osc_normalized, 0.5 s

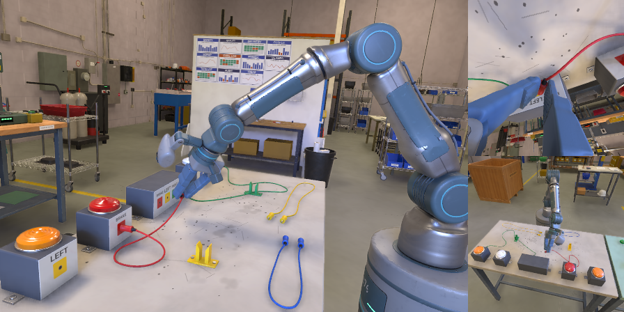R 716 -40 85, 49 -23 -84, 77 58 29, 12. Base. Camera 546 781 384, 3 -98 -22, -100 -5 7

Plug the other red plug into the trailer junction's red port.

[0.003, -0.034, -0.048, 0.003, -0.004, 0.559, 0.99, 0.000, 0.000, 0.000]
